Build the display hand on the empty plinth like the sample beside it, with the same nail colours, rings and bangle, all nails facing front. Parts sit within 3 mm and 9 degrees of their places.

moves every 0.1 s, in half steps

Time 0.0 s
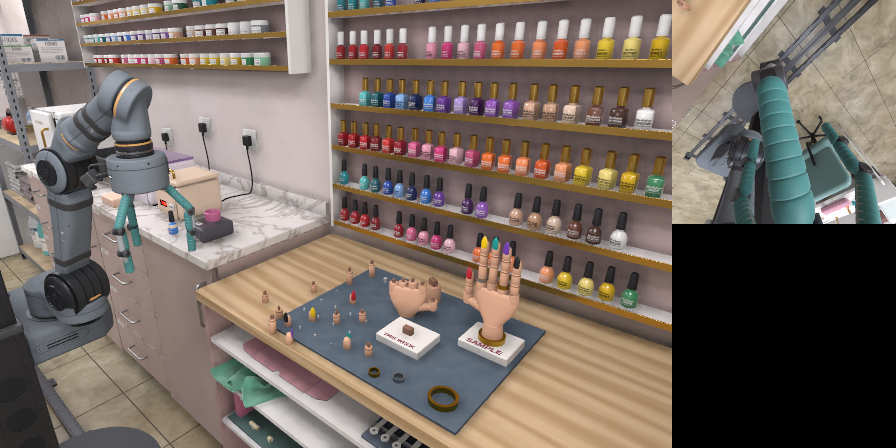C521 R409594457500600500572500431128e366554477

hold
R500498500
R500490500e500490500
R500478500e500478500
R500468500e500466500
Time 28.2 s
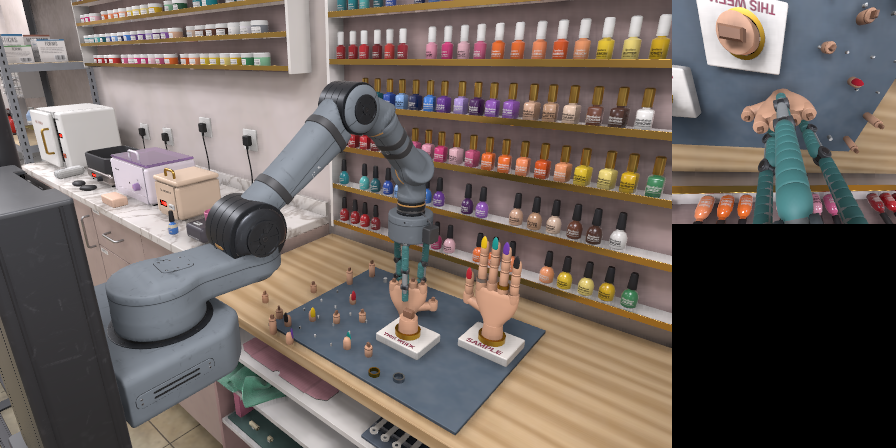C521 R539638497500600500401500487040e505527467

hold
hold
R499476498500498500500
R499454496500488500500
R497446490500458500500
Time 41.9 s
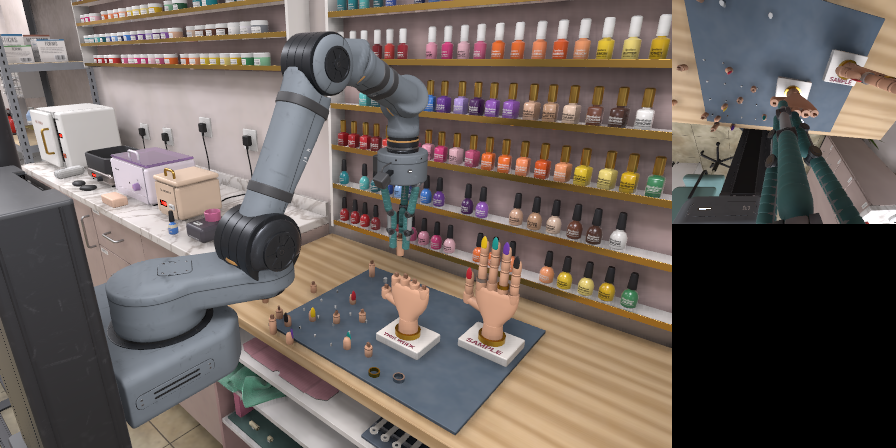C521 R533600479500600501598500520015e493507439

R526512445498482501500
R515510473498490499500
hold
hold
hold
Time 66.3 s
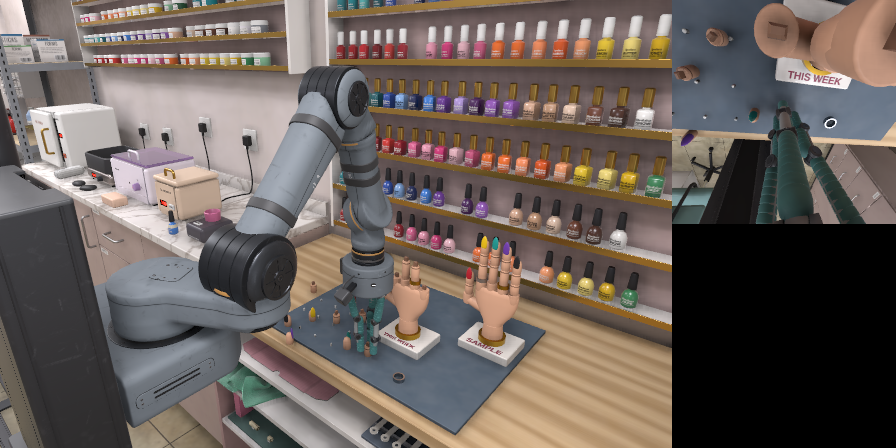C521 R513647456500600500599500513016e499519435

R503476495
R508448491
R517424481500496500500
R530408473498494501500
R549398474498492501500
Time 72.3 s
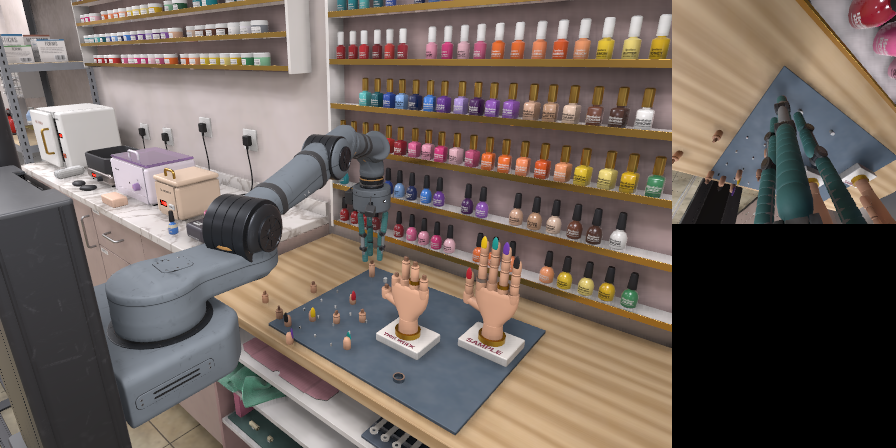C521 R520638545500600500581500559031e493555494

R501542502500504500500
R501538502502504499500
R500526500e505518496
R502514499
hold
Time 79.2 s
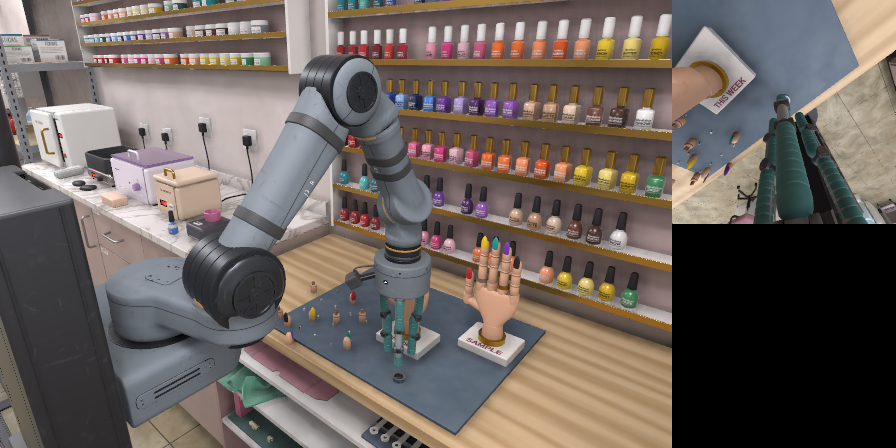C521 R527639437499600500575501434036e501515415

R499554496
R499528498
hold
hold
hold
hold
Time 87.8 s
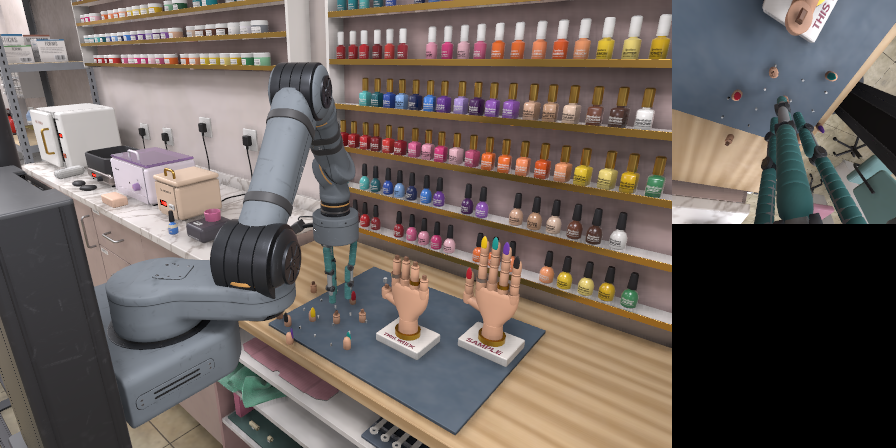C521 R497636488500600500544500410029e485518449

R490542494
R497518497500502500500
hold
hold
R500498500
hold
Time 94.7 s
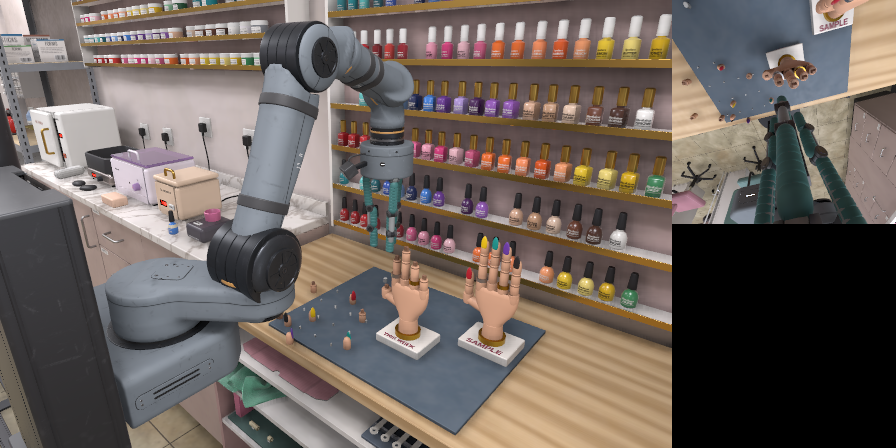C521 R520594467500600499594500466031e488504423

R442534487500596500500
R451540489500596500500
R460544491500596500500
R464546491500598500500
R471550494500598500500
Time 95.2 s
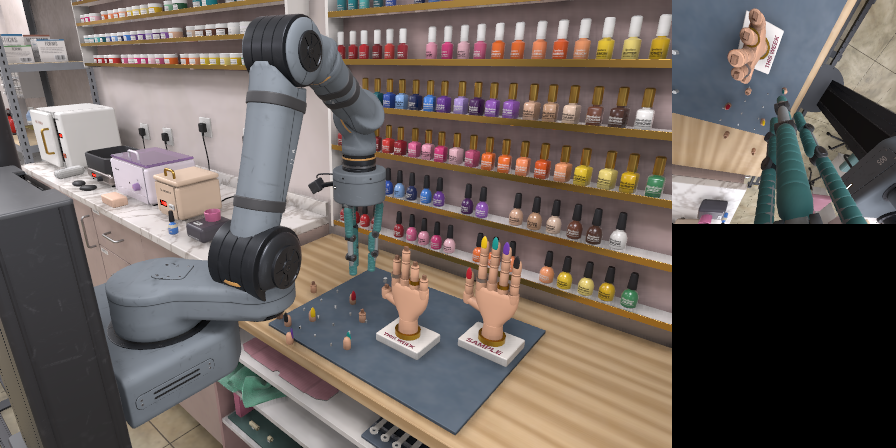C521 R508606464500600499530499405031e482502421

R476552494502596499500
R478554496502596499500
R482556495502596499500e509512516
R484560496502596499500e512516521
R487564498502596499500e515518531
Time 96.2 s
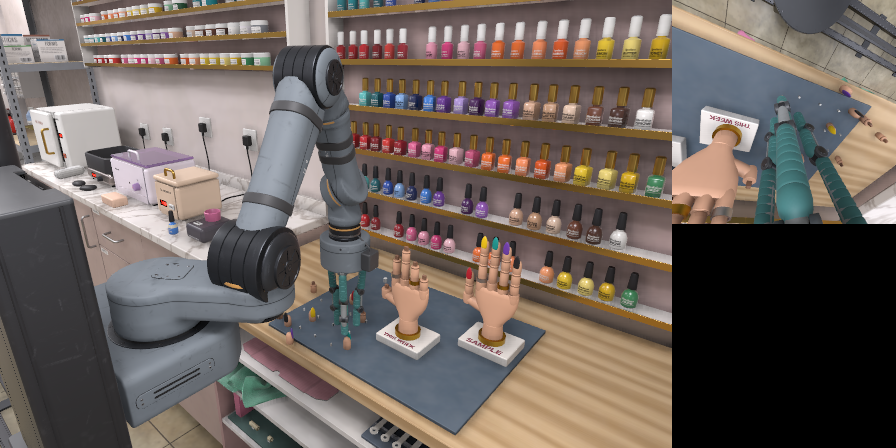C521 R502638462499600500406499467031e489511437

R500508500
hold
hold
hold
R499518498500496500500
R499538498500492500500
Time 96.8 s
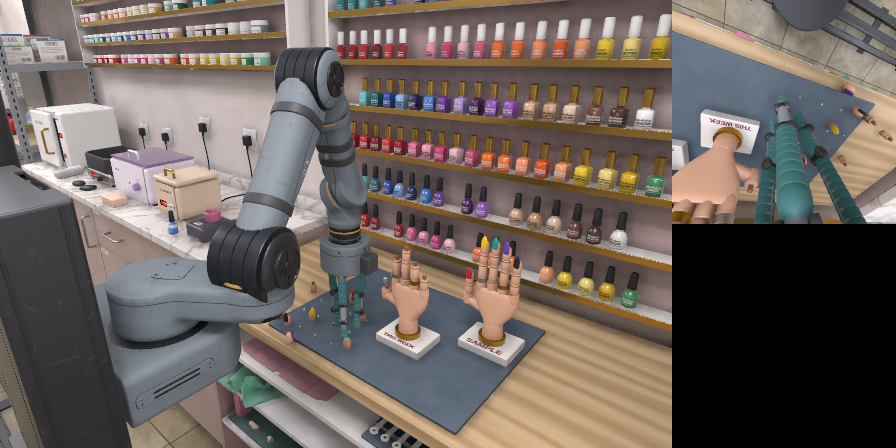C521 R502640462500600500405500468031e490513439

R501544498500490500500
R502540499500492500500
R499528498
R498514501499498498500
hold
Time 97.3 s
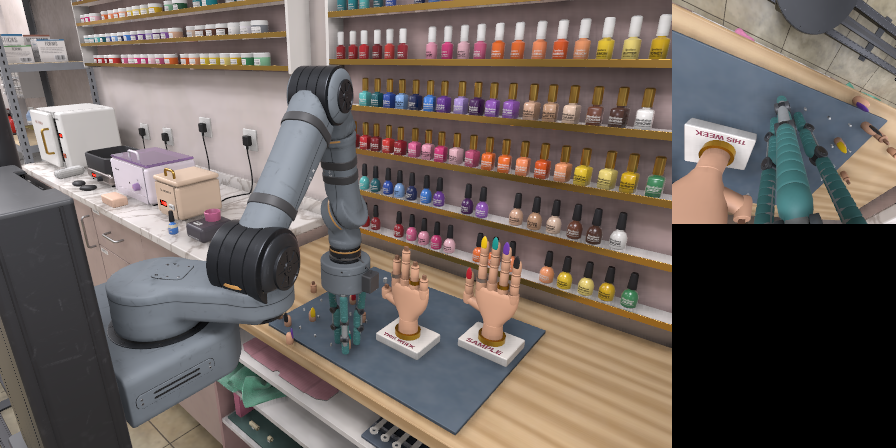C521 R502649462500600500407500462031e493519445

R500502500500500500479
hold
hold
hold
hold
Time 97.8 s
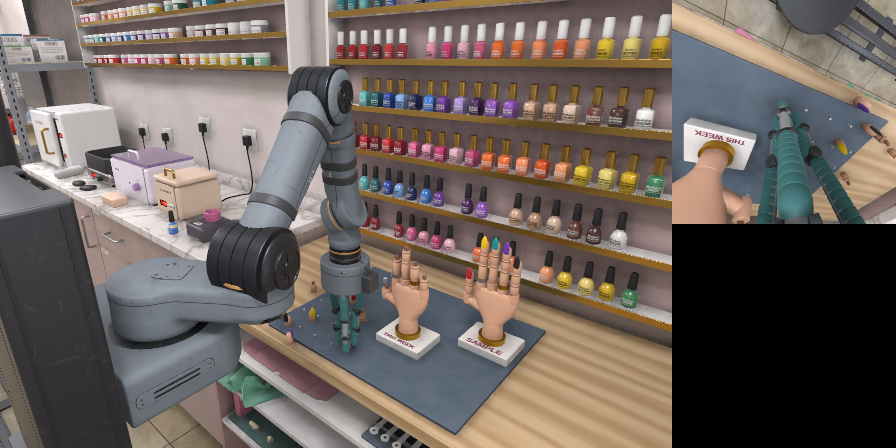C521 R502649462500600500407500462016e493519445

hold
R500500500500500500493
R500500500500500500504
hold
hold
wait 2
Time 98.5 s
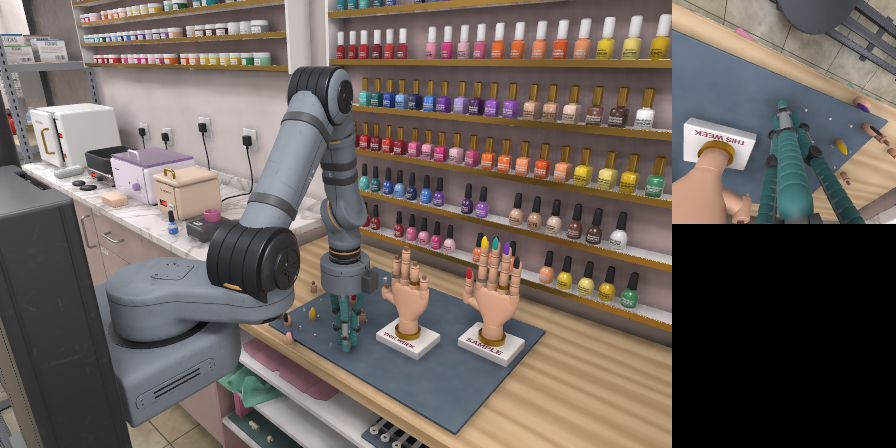C521 R502649462500600500407500462016e493519445

R500476500500494500500
R500450500500482500500
R502428499500458500500
R504416501500432500500
R509416502498414501500
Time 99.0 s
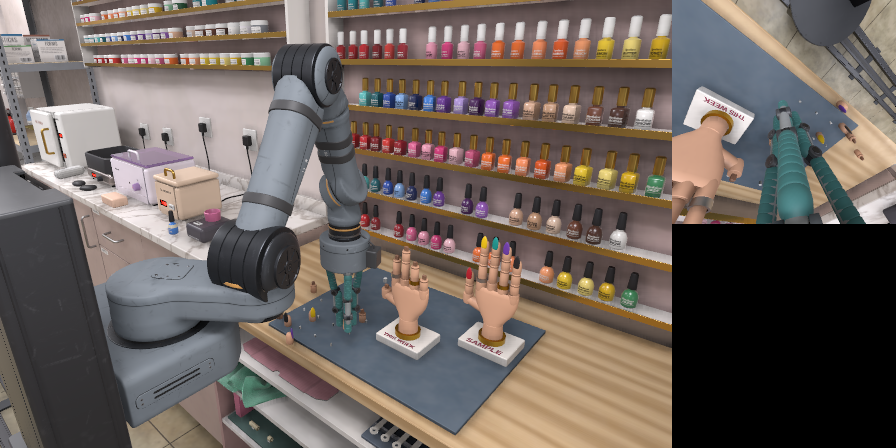C521 R502637462500600501419501442016e488509435

R514420504498406501500
R516426506498404501500
R518430505498404501500
R522434504498404501500
R524438506498404501500
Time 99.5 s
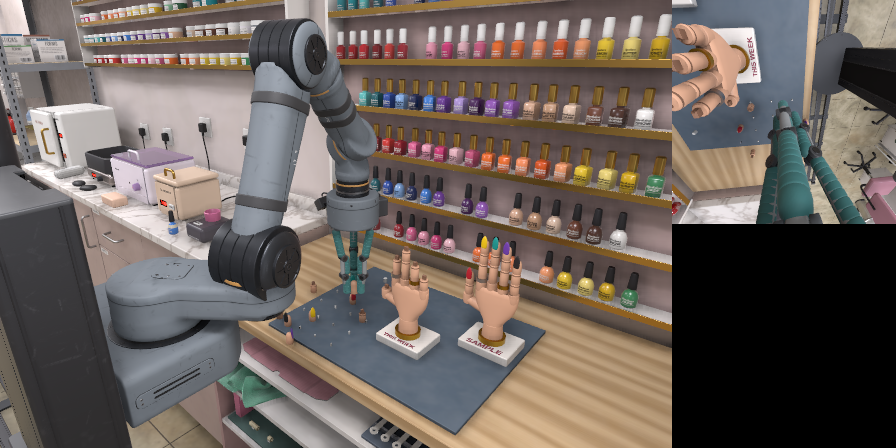C521 R507614463500600500504500400016e483503424

R527440509498402501500
R532442510500402500500
R538444510500404500500
R543446511498404499500
R550448515498402499500
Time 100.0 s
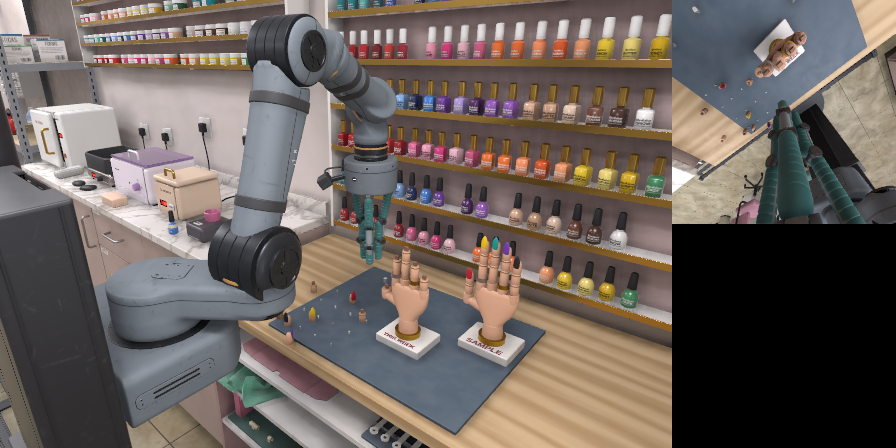C521 R516598466500600500582500443016e484502421

R557452517498404501500
R566460519500410500500
R572470519500418500500
R565486517499436498500
R554502516499456498500
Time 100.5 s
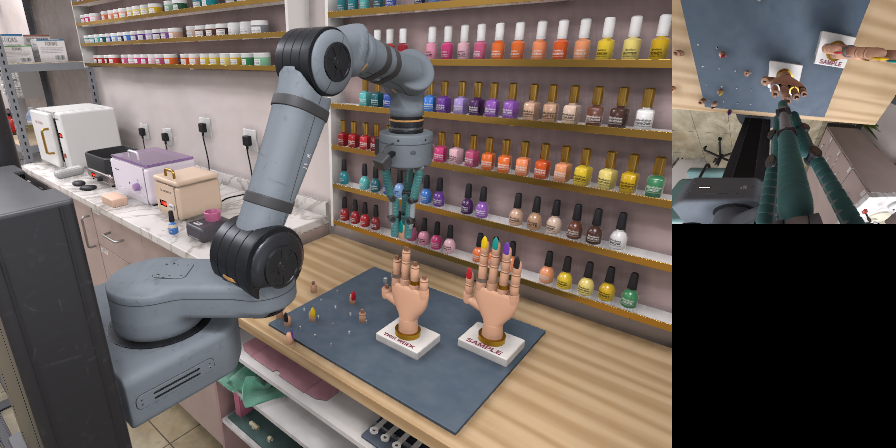C521 R533588471499600500598501518016e493506428

R531504508499476498500
R511502503
hold
hold
R486508494504506501500e493500477
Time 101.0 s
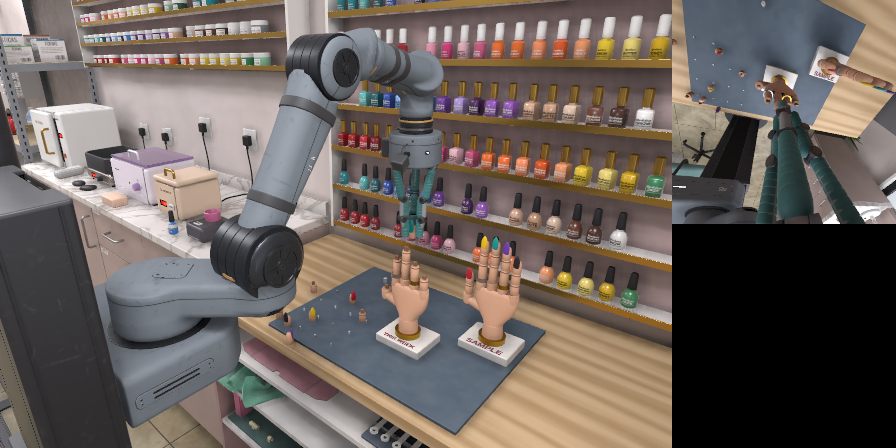C521 R536589472500600500596500528016e496508430

R476516488509510502500e486494465
R480514489
R493512496
R501514502
R501516502
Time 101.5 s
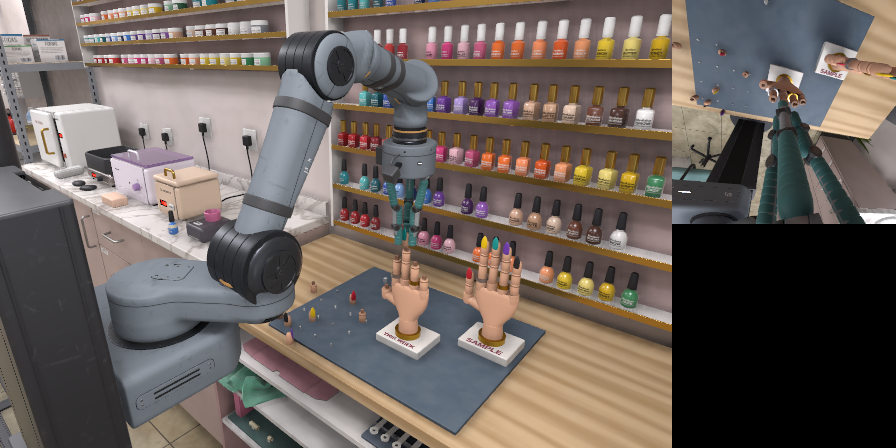C521 R533593470500600504597500524016e494507425

R500514500
R499514498502498499500
R500510500
hold
hold
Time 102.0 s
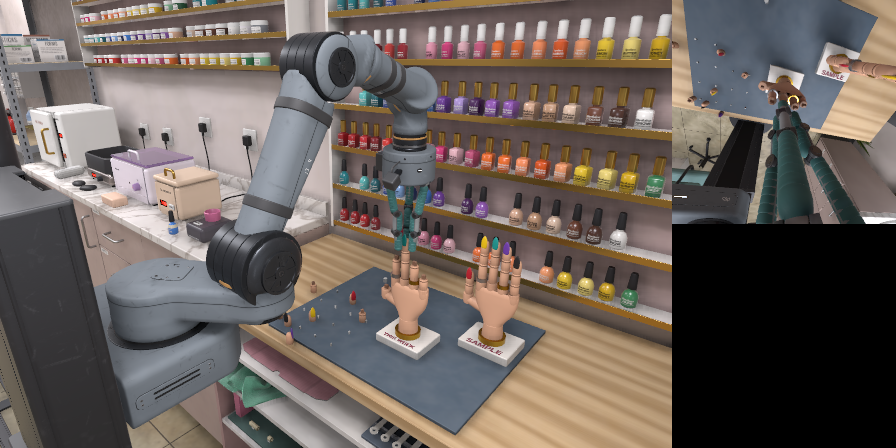C521 R533595470500600504597499525016e494507425

hold
R500502500498500501510
R500502500498500501509
hold
hold
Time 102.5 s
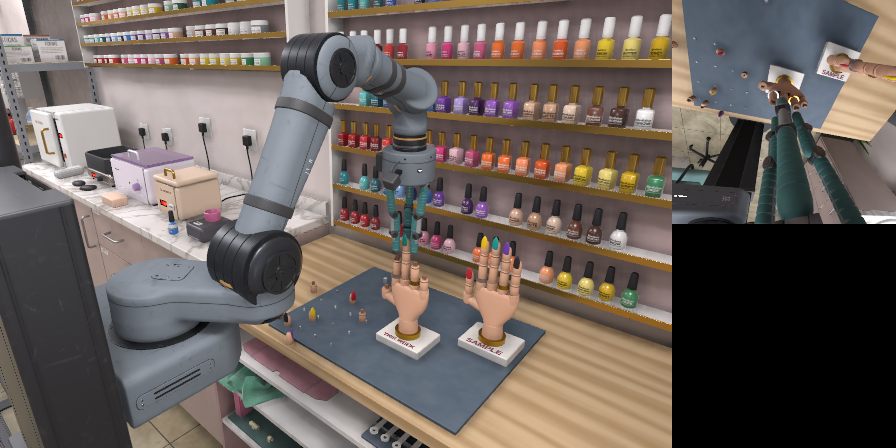C521 R533596470500600503597500525025e494508426

R500486500
R500464500
R493440498500500500506
R482418497500502500500
R460438507500504500500
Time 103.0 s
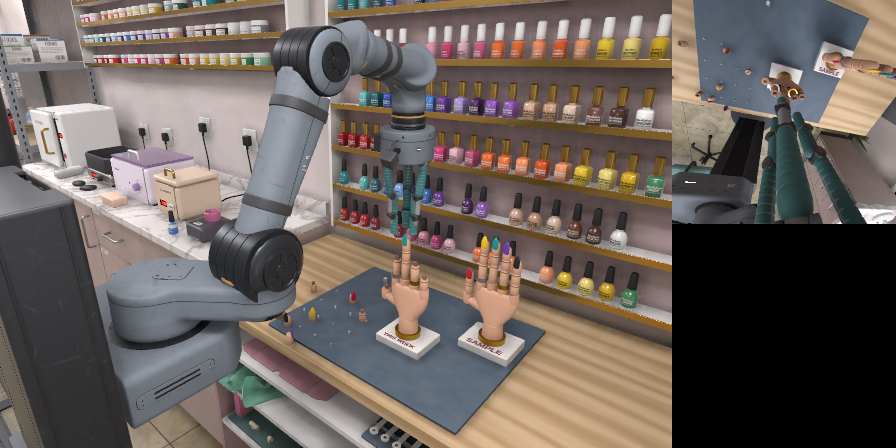C521 R531583470500600504597499524030e491505424

R433496529498506501500
R425552544496508501500
R439586549498510501500
R456604542498512501500
R468612534498512501500
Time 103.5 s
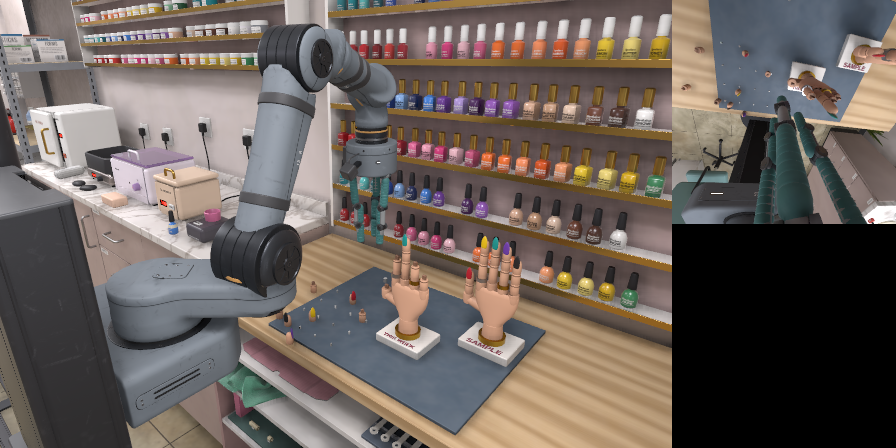C521 R516594479500600502599499517031e486505430

R476616532500510500500
R483618530500510500500e519542553
R490616524500510500500e524554554
R497610520502508501500e525554551
R502594514502506501500
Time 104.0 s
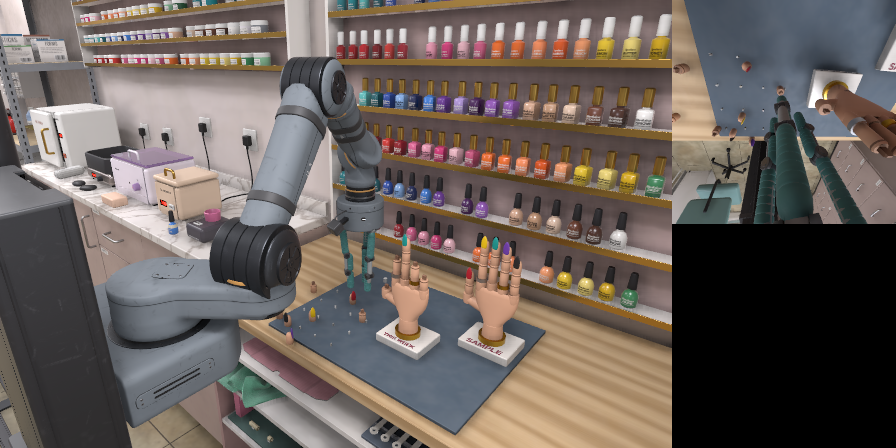C521 R511629487500600499600500507031e491517446

R505572509
R504544505
R502518501
R502504499
hold
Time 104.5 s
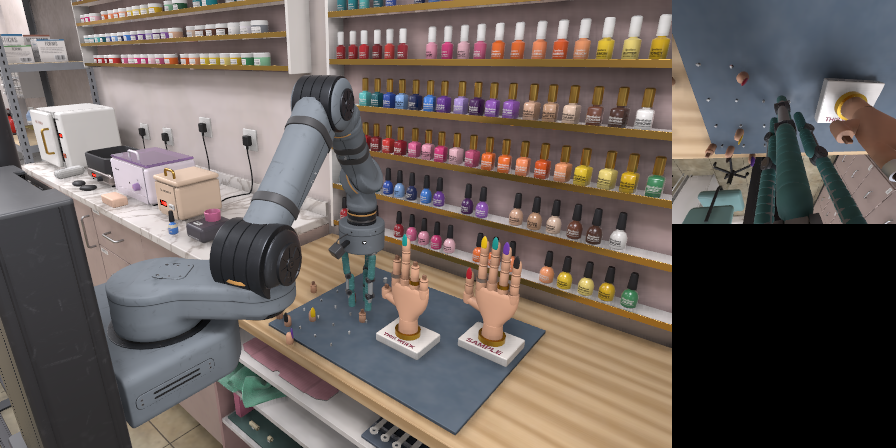C521 R511640488500600500600500505031e494523451

hold
R500526500500492500500
R500550500500482500500
R501540502
R501516502
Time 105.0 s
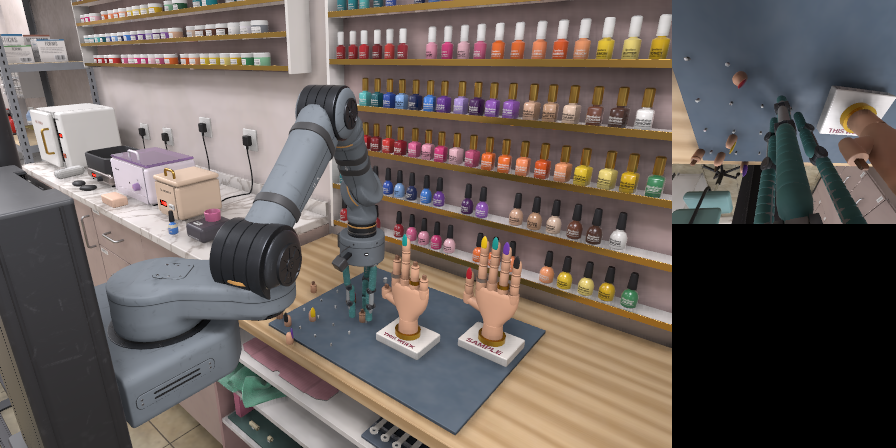C521 R511647488499600500599501513031e495527454

R500504500
R499500498499500498478
hold
hold
R500500500
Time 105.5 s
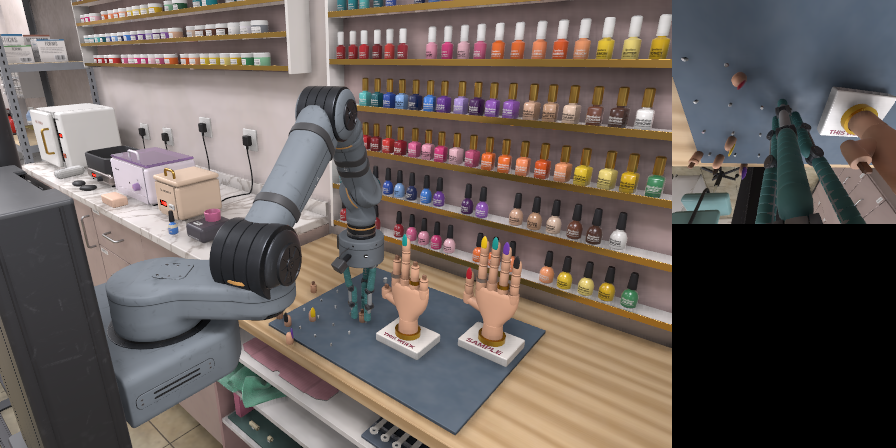C521 R511647488500600500599500513017e495528455

hold
hold
hold
R500500500500500500504
hold
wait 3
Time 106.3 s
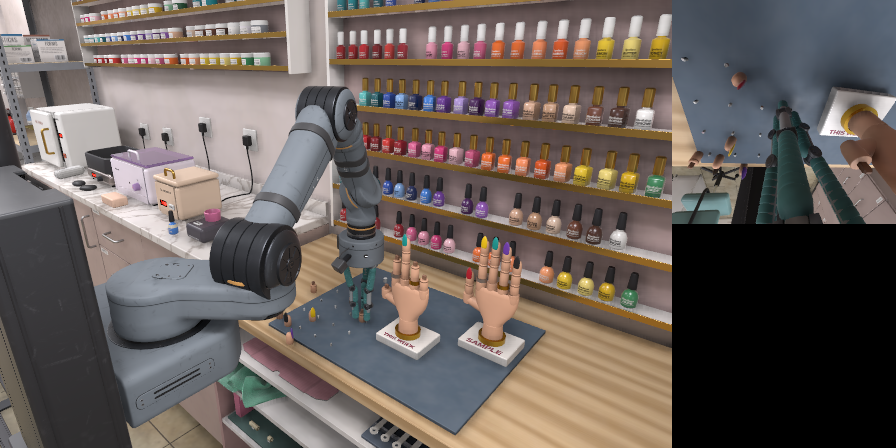C521 R511647488500600500599500513016e495528455

R502476499500502500500
R502450499500506500500
R505424496500520500500
R509406493500534500500
R516392489501548502500
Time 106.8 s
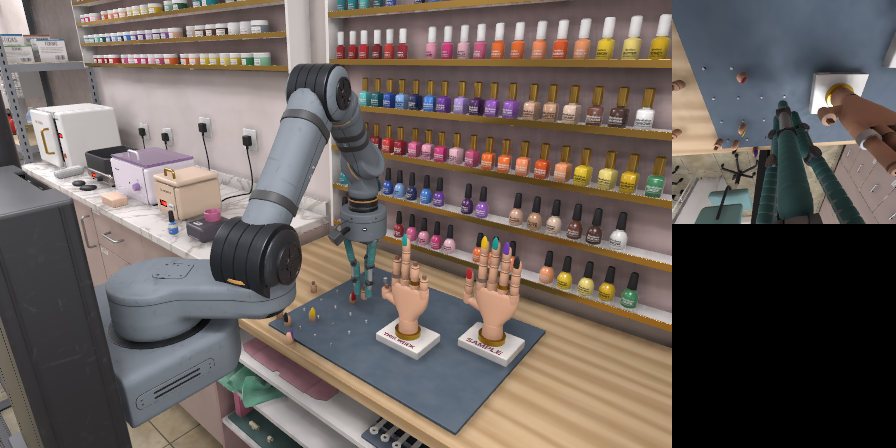C521 R513629487500600501600500494015e493518448

R521384488501560502500
R529382484498564501500
R536388481498564501500
R545400477498558501500
R552418471498548501500
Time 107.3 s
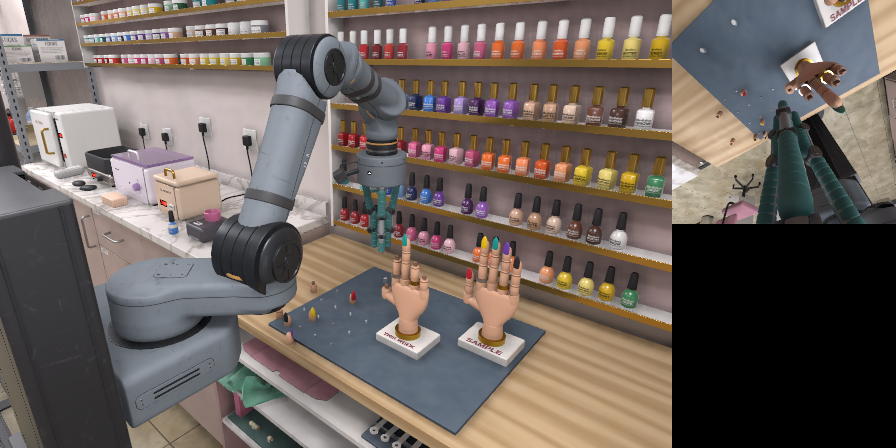C521 R521601483500600501583500445015e490508436

R550450471498534501500
R543482477498520499500
R528498488499510498500
hold
hold
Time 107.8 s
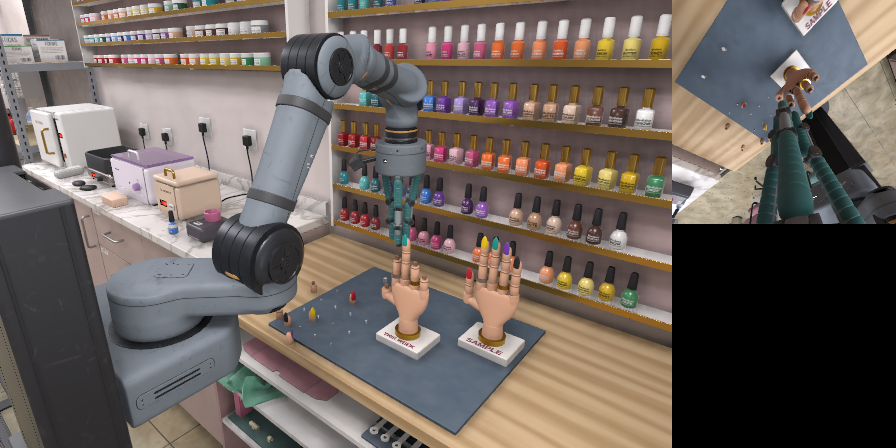C521 R530594478500600500572500431015e493507433

hold
R496508485498506501500
R492514473499512502500
R495514481501510502500
R498514494
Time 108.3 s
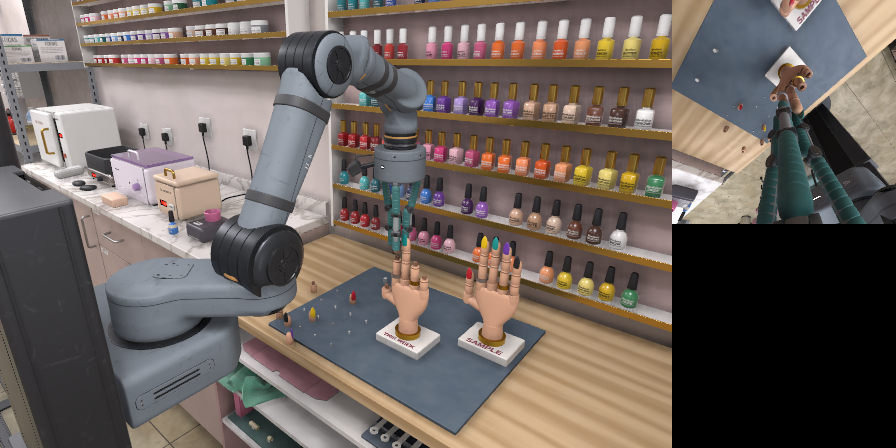C521 R529596474499600500568500427015e493507431

R500514500
R501514502
R500514500500496500500
R499514498500492500500
R500510500
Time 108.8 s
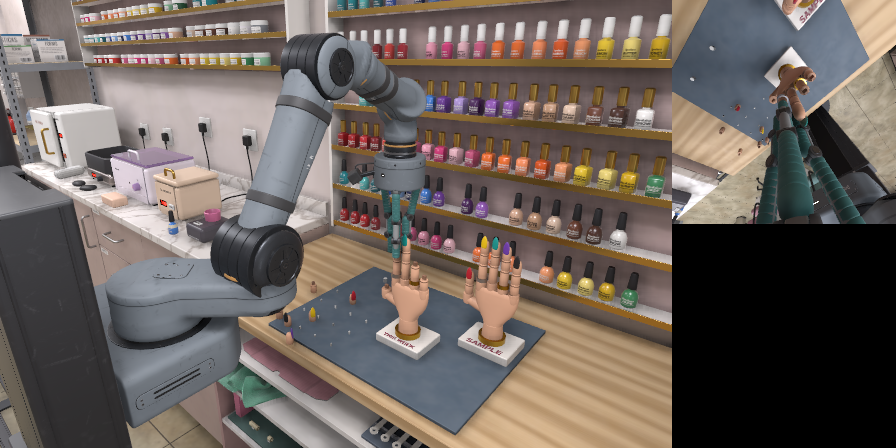C521 R529601474499600500570500429015e493508432

hold
R500502500
hold
hold
R500502500500500500510
R500502500500500500509
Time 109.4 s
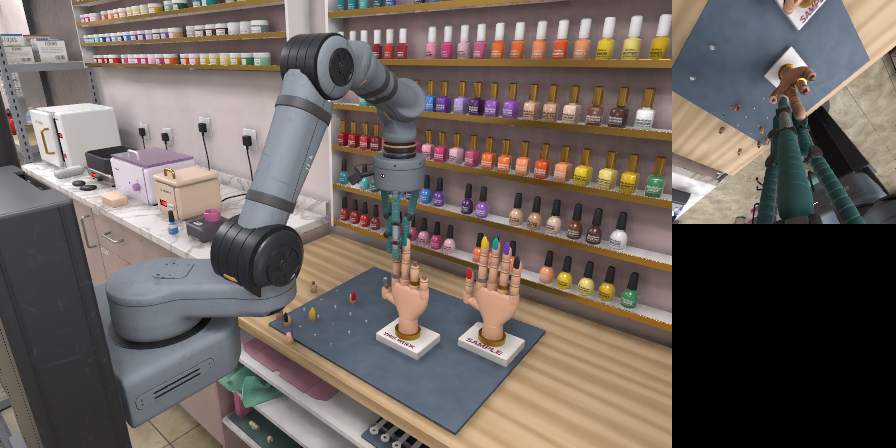C521 R529601474499600500570500429019e493508432

hold
hold
R500496500
R500476500
R495456505500498500506e493498491
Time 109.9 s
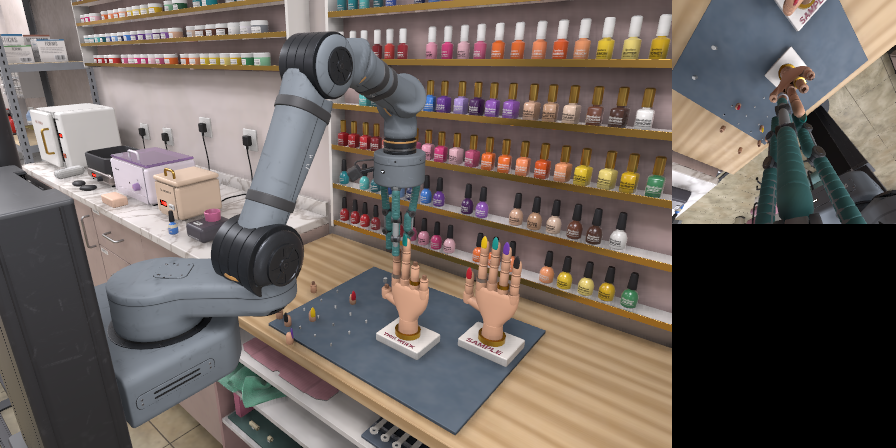C521 R529597474499600500571500429025e493507431

R465466529500486500500
R431492551500470500500
R406522558500454500500
R396546550500442500500
R398564537500432500500
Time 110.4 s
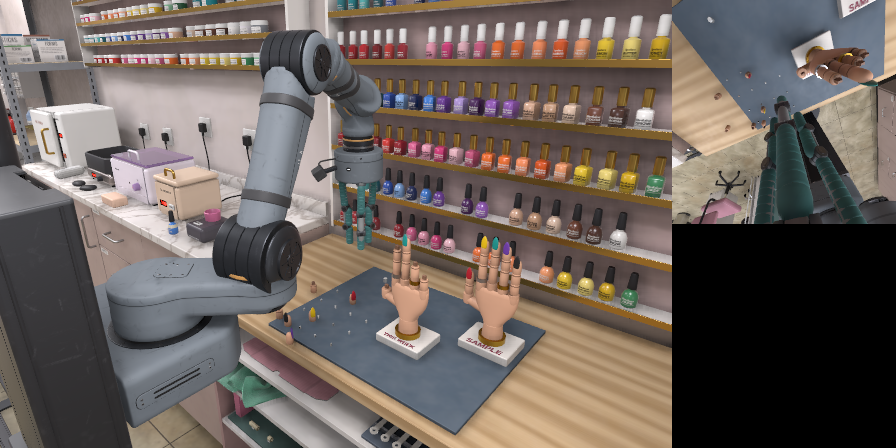C521 R507601487500600500593500462031e485506436

R404578527501428502500
R410590521501430502500
R421598516501434502500
R438600507501442502500
R452598501502452501500
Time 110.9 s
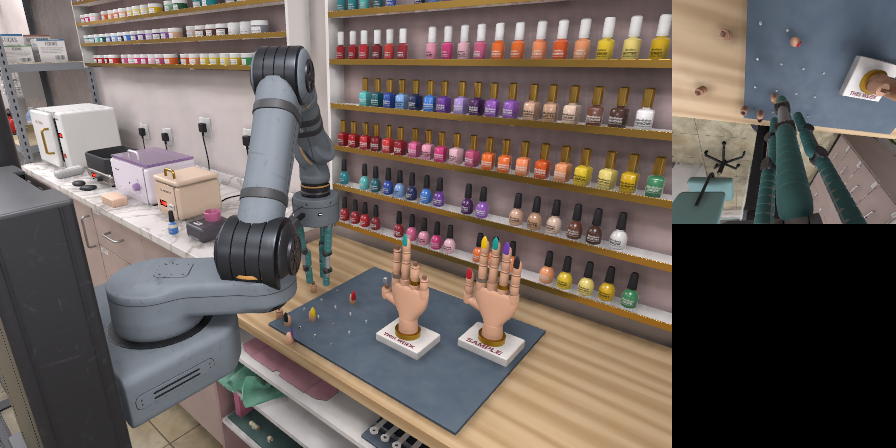C521 R486627491500600499597500523031e478511448

R468582497502466501500
R482560495502478501500
R493530498
R498508499500498500500
hold
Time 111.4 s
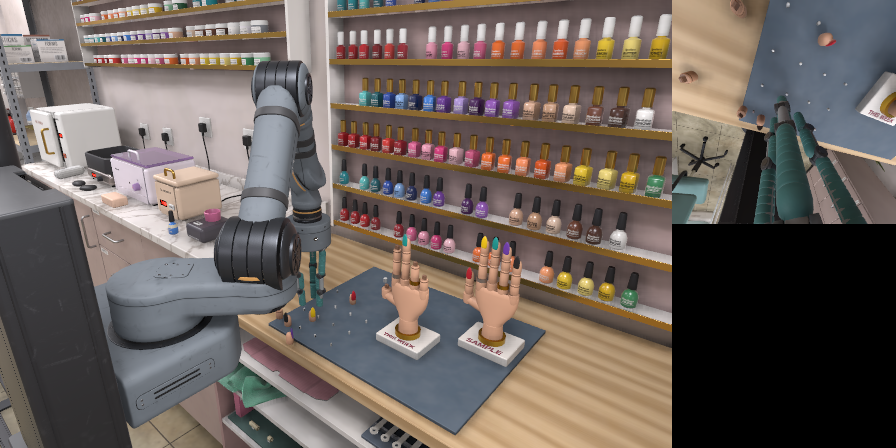C521 R482638490500600500593500536031e477517455

R500500500
R500506500
R500532500500498500500
R500556500500494500500e505540524
R500546500
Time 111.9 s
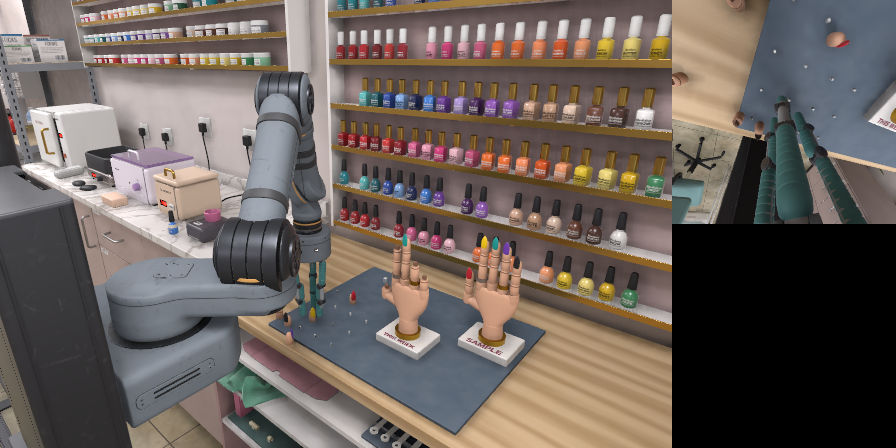C521 R482646490500600499592500539031e477522458

R500520500
hold
R498500501502500501479
hold
R500500500500500500500
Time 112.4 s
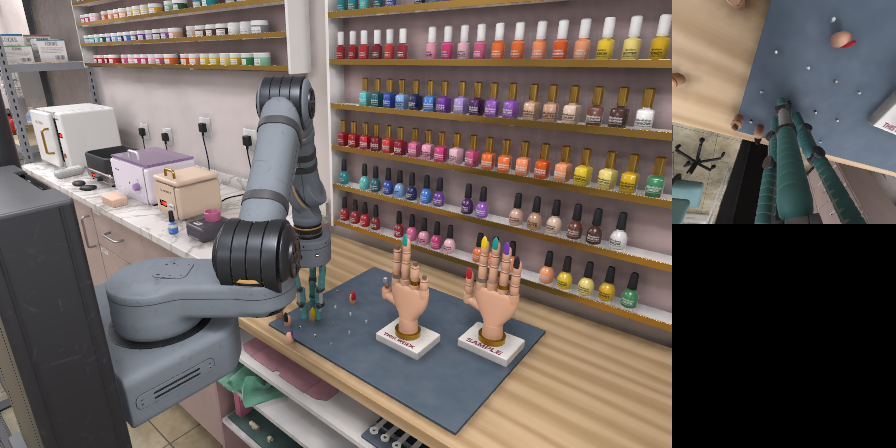C521 R482647490500600500592500539021e478523458

hold
hold
hold
R500500500500500500494
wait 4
R502478499500502500500
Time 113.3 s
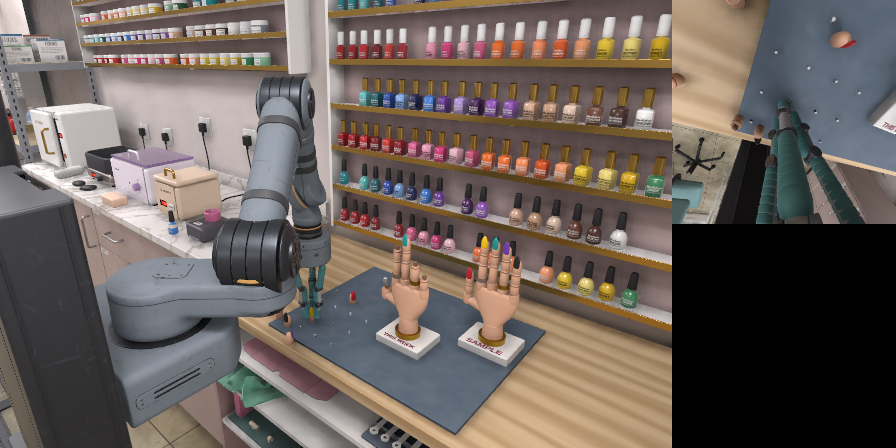C521 R482647490500600500592500539016e478523459

R504452499500506500500
R511426495500516500500
R519410495500526500500
R531400493498538501500
R541396490498548501500
